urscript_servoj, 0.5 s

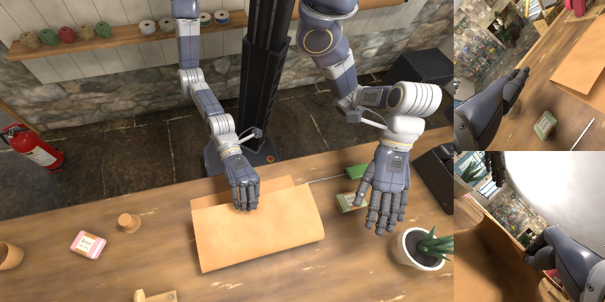R joints -32 26 -24 78 0 -20 1, 480 269 998, 51 50 -70, 34 63 70, 0, tips 14 39 125, 21 50 126, 4 48 126, -12 47 122, -27 49 110. L joints 106 41 -51 119 49 -97 -1, 317 490 1054, 5 2 -100, -91 -40 -5, 30, tips 56 -104 74, 27 -143 97, 4 -153 102, -18 -145 98, -39 -121 88. Torso joints 641. Camera 660 306 1608, -41 -26 -87, -53 85 0
servoj([-0.5503, 0.4588, -0.4136, 1.3593, 0.0047, -0.3481, 0.0193]) # right
rq_move(255) # right
set_thumb([0.014, 0.039, 0.125]) # right
set_index([0.021, 0.050, 0.126]) # right
set_middle([0.004, 0.048, 0.126]) # right
set_ring([-0.012, 0.047, 0.122]) # right
set_little([-0.027, 0.049, 0.110]) # right
servoj([1.8571, 0.7145, -0.8828, 2.0851, 0.8491, -1.6929, -0.0090]) # left
rq_move(176) # left
set_thumb([0.056, -0.104, 0.074]) # left
set_index([0.027, -0.143, 0.097]) # left
set_middle([0.004, -0.153, 0.102]) # left
set_ring([-0.018, -0.145, 0.098]) # left
set_little([-0.039, -0.121, 0.088]) # left
set_torso([0.641])

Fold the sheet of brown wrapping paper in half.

servoj([-0.5539, 0.4601, -0.4110, 1.3576, -0.0016, -0.3435, 0.0210]) # right
set_thumb([0.016, 0.054, 0.120]) # right
set_index([0.020, 0.041, 0.122]) # right
set_middle([0.004, 0.044, 0.124]) # right
set_middle([0.005, -0.153, 0.102]) # left
set_little([-0.040, -0.123, 0.085]) # left
